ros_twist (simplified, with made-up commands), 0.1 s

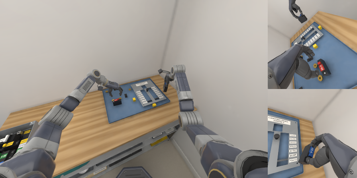R 706 -320 171, 0 0 -100, 97 -26 0, 38, tips 15 19 124, 24 72 125, 6 72 125, -10 43 56, -22 42 51. L 633 117 132, 0 0 -100, -25 97 0, 53, tips 15 -13 125, 24 -80 126, 7 -81 126, -9 -40 66, -21 -39 59. Base. Head -3 43. Camera 119 -5 672, 73 -4 -68, -5 -100 0

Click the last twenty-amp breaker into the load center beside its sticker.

right_twist: {linear: {x: 0.000, y: 0.004, z: 0.001}, angular: {x: 0.00, y: 0.00, z: 0.00}}
right_gripper: {position: 0.023}
right_thumb: {thumb_x: -0.010, thumb_y: -0.062, thumb_z: 0.031}
right_index: {index_x: -0.002, index_y: 0.030, index_z: 0.010}
right_middle: {middle_x: 0.001, middle_y: 0.030, middle_z: 0.012}
right_ring: {ring_x: 0.000, ring_y: 0.000, ring_z: 0.000}
right_little: {little_x: 0.000, little_y: 0.000, little_z: 0.000}
left_twist: {linear: {x: 0.000, y: 0.004, z: 0.000}, angular: {x: 0.00, y: 0.00, z: 0.00}}
left_gripper: {position: 0.053}
left_thumb: {thumb_x: 0.000, thumb_y: 0.000, thumb_z: 0.000}
left_index: {index_x: 0.000, index_y: 0.000, index_z: 0.000}
left_middle: {middle_x: 0.000, middle_y: 0.000, middle_z: 0.000}
left_ring: {ring_x: 0.000, ring_y: 0.000, ring_z: 0.000}
left_little: {little_x: 0.000, little_y: 0.000, little_z: 0.000}
cmd_vel: {linear: {x: 0.000, y: 0.000}, angular: {z: 0.00}}
head: {pan: 0.00, tilt: 0.00}
